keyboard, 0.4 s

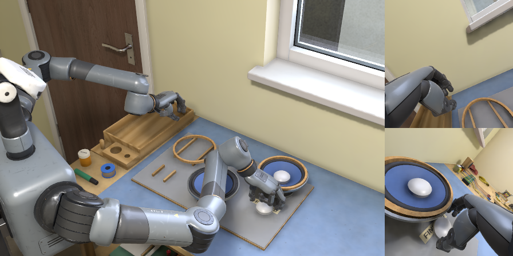R 194 1140 1137, -1 100 1, 92 1 -38, 67, tips 17 5 124, 27 88 125, 6 89 125, -13 40 66. L -86 1010 1459, 35 90 25, -45 39 -80, 19, tips 17 -29 123, 25 -65 124, 6 -64 125, -13 -40 67. Base. Camera 1193, -2 59 80, 100 4 0

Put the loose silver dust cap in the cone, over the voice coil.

R> f9 L> x1
